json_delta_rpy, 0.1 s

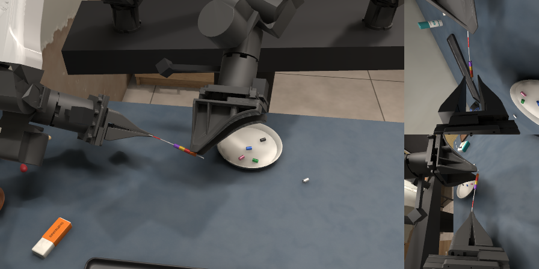R 443 -228 71, -15 86 -49, 64 -29 -71, 0. L 487 -143 85, 77 -20 -60, -53 34 -78, 26. Camera 913 -154 525, -72 3 -70, 3 100 1

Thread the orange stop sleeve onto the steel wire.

{"right": {"position": {"x": 0.3, "y": -0.3, "z": -0.3}, "rotation": {"roll": 0.0, "pitch": 0.1, "yaw": -0.1}}, "left": {"position": {"x": -4.1, "y": 3.5, "z": -1.4}, "rotation": {"roll": 0.3, "pitch": 0.3, "yaw": -0.3}}}
